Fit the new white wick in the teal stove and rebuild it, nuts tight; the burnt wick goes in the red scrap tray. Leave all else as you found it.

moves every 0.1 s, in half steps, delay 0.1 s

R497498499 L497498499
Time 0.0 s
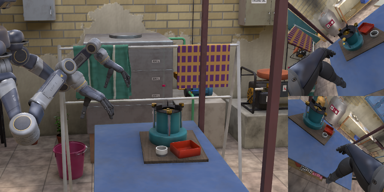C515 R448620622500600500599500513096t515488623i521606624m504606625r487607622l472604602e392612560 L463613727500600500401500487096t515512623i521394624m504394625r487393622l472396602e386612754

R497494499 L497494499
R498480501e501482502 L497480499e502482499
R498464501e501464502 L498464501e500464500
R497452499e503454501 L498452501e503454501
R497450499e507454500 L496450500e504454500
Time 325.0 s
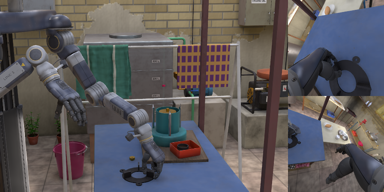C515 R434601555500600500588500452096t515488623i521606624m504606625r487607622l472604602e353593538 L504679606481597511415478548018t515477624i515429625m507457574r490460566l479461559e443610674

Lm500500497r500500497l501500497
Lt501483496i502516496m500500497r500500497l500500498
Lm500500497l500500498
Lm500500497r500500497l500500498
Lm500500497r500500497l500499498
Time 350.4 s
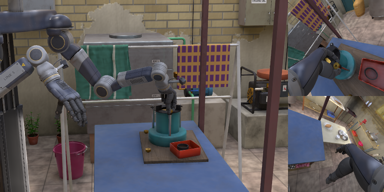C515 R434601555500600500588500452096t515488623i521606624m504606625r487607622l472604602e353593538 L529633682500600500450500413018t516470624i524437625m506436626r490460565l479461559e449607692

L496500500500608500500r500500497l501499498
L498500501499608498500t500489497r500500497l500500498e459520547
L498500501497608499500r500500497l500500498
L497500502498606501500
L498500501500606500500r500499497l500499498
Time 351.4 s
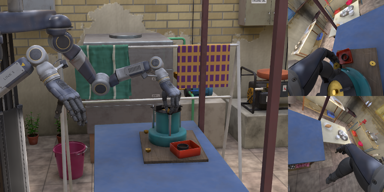C515 R434601555500600500588500452096t515488623i521606624m504606625r487607622l472604602e353593538 L529633683500600501445499584017t516469624i524438625m506436625r490459557l479459552e445606715

L500500500500600500500t499488496m500506498r500498499
L499498498498580501500t499493498i499502500m500504499r500499500
L496498498498542501500t499499500i500501500m500501500r500501500
Lt499501500i500499500m500499500
Lt500502500i500498500m500497500r500501500
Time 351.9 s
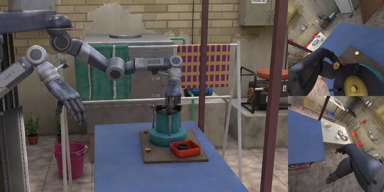C515 R434601555500600500588500452096t515488623i521606624m504606625r487607622l472604602e353593538 L529633683500600499519501598018t517470624i524438625m507436625r490458556l478458551e462587712

Lt500503500i500496500m500496500
L497500499t499505500i500495500m500495500r500500502l500501501
Lt499505500i500496500r500499504
Lt499503500i500497500r500501505l501502505
Lt499501500l501501503
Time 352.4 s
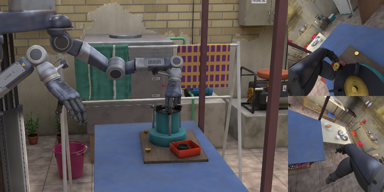C515 R434601555500600500588500452096t515488623i521606624m504606625r487607622l472604602e353593538 L529633683500600500519500598029t516476625i524432625m507431625r490459558l478459552e463587712

Li500499500r500502504
Ll500500502
Lr500500502
L497498499r500500502
Ll500500502
L494498499r500500502
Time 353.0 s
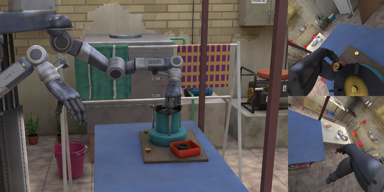C515 R434601555500600500588500452096t515488623i521606624m504606625r487607622l472604602e353593538 L529633683500600500519500598031t515477625i524431625m507430625r490461564l479460557e463587712

Lr500499501l500500502
Lr500499501
hold
L497498499500498500500
L497498499502470499500
L498498501502434499500e446562527
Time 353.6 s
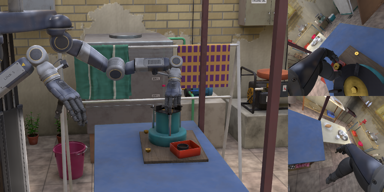C515 R434601555500600500588500452096t515488623i521606624m504606625r487607622l472604602e353593538 L529633682500600500519500598031t515477625i524431625m507430625r490460566l478460559e462588712

L497498502500412500500
L497498499499400498500
L498498497499394498500
L498496497500392500500
L498496497500392500500
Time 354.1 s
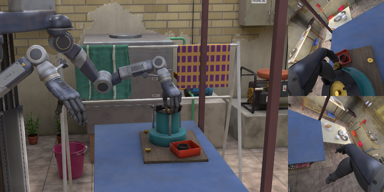C515 R434601555500600500588500452096t515488623i521606624m504606625r487607622l472604602e353593538 L529634683500600500441500580031t515477625i524431625m507430625r490460566l478460559e444607715

L498498497500392500500
L499498498500392500500
L499498498500392500500
L499500498500392500500e524492463
L500500500503392501500
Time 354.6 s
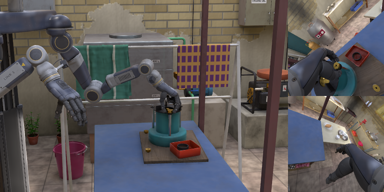C515 R434601555500600500588500452096t515488623i521606624m504606625r487607622l472604602e353593538 L529633682500600499400500491031t515477625i524431625m507430625r490460566l478460559e436615705

L501498502503392501500
L500498500501392502500
L500498500501392502500
L500498500501392502500
L497496499501412502500t500494500i500504500m500505500
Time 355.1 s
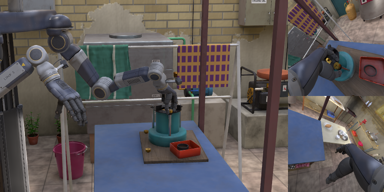C515 R434601555500600500588500452096t515488623i521606624m504606625r487607622l472604602e353593538 L529633683500600499456500410031t515477625i524431625m507430625r490460566l478460559e450607691

L494496499500456500500
Lt500494500i500504500m500505500
Lt500495500i500504500m499501500
L498498501500502500500t500495500i500504501
Lt499500499i499505500
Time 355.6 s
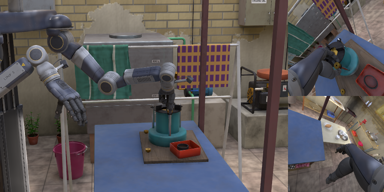C515 R434601555500600500588500452096t515488623i521606624m504606625r487607622l472604602e353593538 L529633682500600500495500400021t516471625i524435625m507434626r490460566l478460559e457599684

L498500501500522500500t500496498i499501499m500503499e492512517
L498500501500566500500t501491497i499503498m500505498r500500498l501500499
L497500499500596500500r500500497l501500497
L496498500500606500500
L496500500500608500500t500491498i499504499m500505499r500500497
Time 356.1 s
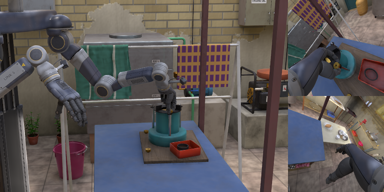C515 R434601555500600500588500452096t515488623i521606624m504606625r487607622l472604602e353593538 L529633682500600500454500411018t515469624i524437625m506435625r490460564l479460558e450607692

L497500499500608500500t500490498r500500497l500500498e446530553
L497500499500608500500t500490497m500506498l500500498
L497500499500608500500i499505499r500500497l500499498
L497500499500608500500l500499498
L497500499500608500500r500499497l500499498
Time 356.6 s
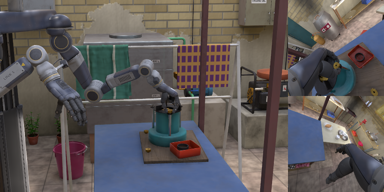C515 R434601555500600500588500452096t515488623i521606624m504606625r487607622l472604602e353593538 L529633682499600500400499494018t515469624i523437625m506435625r490460560l479460554e436615705

L497500499497608499500
L497500499497608499500t501489497l500499498e543460542
L497500499500608500500i500503499m500504499r499499498
L497500499500608500500
L497498499498606501500
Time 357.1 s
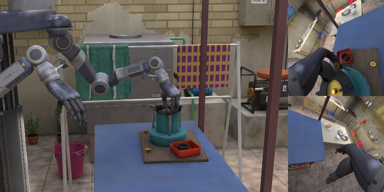C515 R434601555500600500588500452096t515488623i521606624m504606625r487607622l472604602e353593538 L529633683500600501442499582018t515469624i523437625m506436625r490459557l478458552e445606716

L497498499497600499500r500498499
L496498498497586499500t500492498i500502499m500503499r500499500
L496498498500550500500t500498500i500501500m500501500
Lt500501500i500499500m500499500r500501500
Lt500502500i500497500m500497500r500501500
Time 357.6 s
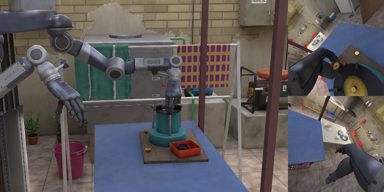C515 R435601555500600500588500452096t515488623i521606624m504606625r487607622l472604602e353593538 L529633683500600500519500598018t515470624i524437625m506436625r490458556l478458551e462587713

L494500499499488498500t500502500i500496500m500496500
L497500499500454500500t500503499i500495500m500496500
L497502499500422500500m500497500
L497500499500404500500
L497498499500396500500t500501500r500501502l500501502e425572505
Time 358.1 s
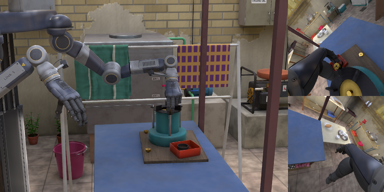C515 R434601555500600500588500452096t515488623i521606624m504606625r487607622l472604602e353593538 L529634682500600500488500599028t515475624i524432625m506431625r490459556l478458551e455596716

L497496499500392500500r500500504l500502504
L498498497500392500500t500501501i500499501r500501503l500501503
L498498497500392500500r500501506l501501505
L499498498502394499500i500499500l501501504
L500498500502394499500r500500504l501501504
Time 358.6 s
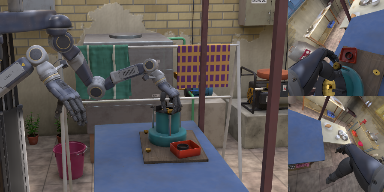C515 R434601555500600500588500452096t515488623i521606624m504606625r487607622l472604602e353593538 L529634682499600500409499542031t515476624i524430626m506430625r490460561l478460555e437612712

L500498500500392500500r500500502
L499498498500392500500r500500502
L500500500503392501500l500500501e552476458
L500500500503390501500
L501498502501390502500
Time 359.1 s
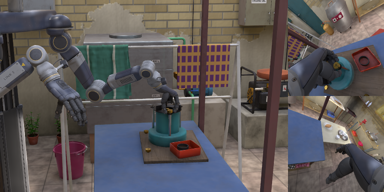C515 R434601555500600500588500452096t515488623i521606624m504606625r487607622l472604602e353593538 L529634682500600499416500445031t515476625i524430625m506430625r490460566l479461559e441613700

L498498501501392502500
L497496499501396502500t500497500i500502500m500503500
L497496499500430500500t500494500i500504500m500505500
L496496500500474500500i500504500m500505500
L497498502500496500500t500495500i500504500m500505500
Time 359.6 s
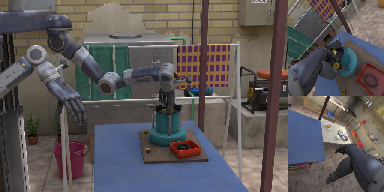C515 R434601555500600500588500452096t515488623i521606624m504606625r487607622l472604602e353593538 L529633682500600500493500400026t515474625i524432625m506433625r490460566l479461560e457600685

L497498502500504500500t500495500i500504500m501500500
L498500501500538500500t500500499i500504500
L500500500500580500500t500498499i500501500m500502499e457546551
L497500499500602500500t500494498i500501499m499506498r500499499l500500499
L496500500500608500500t500489497i499503499m499507498r500500497l501500497
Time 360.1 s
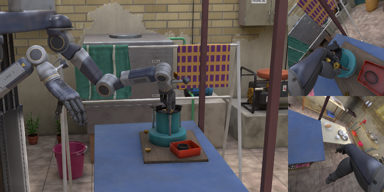C515 R434601555500600500588500452096t515488623i521606624m504606625r487607622l472604602e353593538 L529633682500600500466500406020t515471624i524436626m507434626r490460566l479461560e452605690

L496500500500608500500t500487497i499504499
L496500500500608500500t500488497r500500497e448528552
L496500500500608500500m500506498r500500497l501500497
L497500502498608501500t499490497r500500497
L498500501498608501500i499505498m500507497r500500497
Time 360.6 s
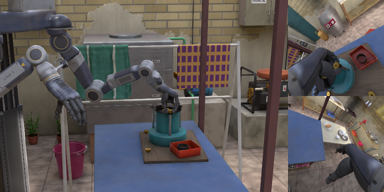C515 R434601555500600500588500452096t515488623i521606624m504606625r487607622l472604602e353593538 L529633682500600501402500481017t516468624i523436625m506435626r490460562l479461556e437614705

L498500501499608498500r500500497l500500498
L498500501499608498500
L498500501498608501500t500489497i500503499m500506498r500499498l500499498
L498500501498608501500
L498500501500608500500
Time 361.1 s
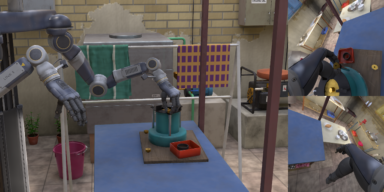C515 R434601555500600500588500452096t515488623i521606624m504606625r487607622l472604602e353593538 L529634682499600501433499574017t515469624i523438624m506436625r491460558l479461553e442608715

L497498499500604500500r499499499l500499499
L497498499498596501500
L499498498498574501500t500494498i500501500m500503499
L498498497500536500500t500499500i500501500m500501500r501500501l500501501
Lt499501500i500499500m500499500r501501501
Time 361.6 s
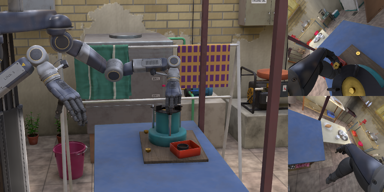C515 R434601555500600500588500452096t515488623i521606624m504606625r487607622l472604602e353593538 L529634683500600500515500599018t516469624i524437625m506436625r490459557l479459552e461588714

Lt499502500i500497500m500497500
Lt499503500i500496500m500496500
Lt499503500m500496500
Lt499503500
L496498500500492500500
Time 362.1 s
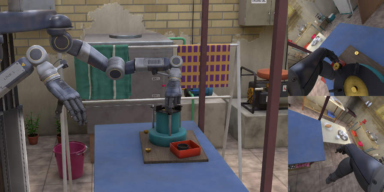C515 R434601555500600500588500452096t515488623i521606624m504606625r487607622l472604602e353593538 L529634683500600500519500598026t516473625i524434625m506432625r491460558l479460553e462587713

L496498500500458500500t500501500e467540523
L496500500500422500500t500501500i500499500r500500502l500500502
L496498500500404500500i500498500l500500503
L497498499500396500500t500501500l500500503
L498498497499392498500r499500502l500500503
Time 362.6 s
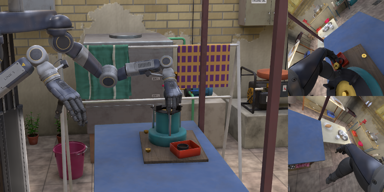C515 R434601555500600500588500452096t515488623i521606624m504606625r487607622l472604602e353593538 L529634683500600501470499595029t515475624i524432625m506431625r491460560l478460554e450600717

L498498497499392498500
L498498497500392500500r500500502
L499498498500392500500i500499501m500499500r500500502l501500502
L499498498500392500500r500500502
L499500498500392500500r500500502e514500463
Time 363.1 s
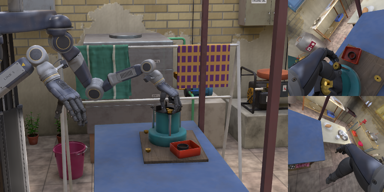C515 R434601555500600500588500452096t515488623i521606624m504606625r487607622l472604602e353593538 L529634682500600500403500523030t515476624i524431625m506431625r490460562l478460557e436614710

L500500500501392502500r500500502l500500501
L501498502503392501500r500500502
L500498500503392501500
L500498500501392502500
L500498500501392502500e570442439
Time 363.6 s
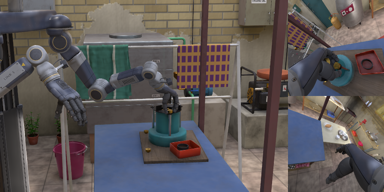C515 R434601555500600500588500452096t515488623i521606624m504606625r487607622l472604602e353593538 L529634682500600499430500429031t515476624i524430626m506430625r490460565l479461559e444611698

L497498499501394502500t500497500i500504500m500502500
L496498500501428502500t500495500i500506500m500505500
L496498500500474500500t500495500i500506500
Lt500495500i500507500m500505500
L497498502t500496500i500502500m501500500
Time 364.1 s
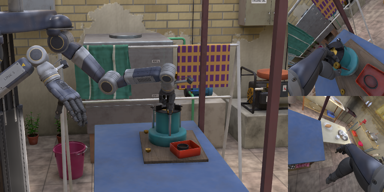C515 R434601555500600500588500452096t515488623i521606624m504606625r487607622l472604602e353593538 L529634682500600500495500400022t515472624i524435626m506433625r490460565l479461559e457599686

L497498499500502500500t500500499i499503499m500501500
L497498499500506500500t500495498i499504498m500502499
L498500501500538500500t500491497i499507498m499505498r500500497l500500497
L498500501500580500500l501500497
L497498499500602500500t501491498r500500497e442552562
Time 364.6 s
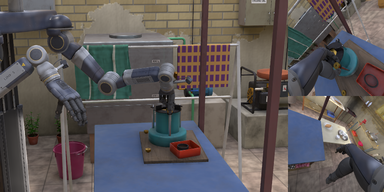C515 R434601555500600500588500452096t515488623i521606624m504606625r487607622l472604602e353593538 L529634682500600500483500402018t515470624i524438625m506435625r490460565l479460559e455602688

L496498500500608500500t501490497r500500497l501499498
L496498500500608500500i499506498m500504498l500500498
L496500498500608500500m500505499r500500497l500500498
L497500499500608500500t501490498i499507498r500500497l500500498
L497498499499608498500e477504545
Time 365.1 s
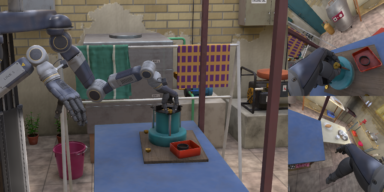C515 R434601555500600500588500452096t515488623i521606624m504606625r487607622l472604602e353593538 L529634682499600500408500462017t515469624i524438625m506435625r491460560l479460555e439614703

L496498500499608498500m500505498r499499498l500499498
L496500500498608501500
L497500499498608501500
L497500499500608500500r500499499l500499499
L497500499499608498500
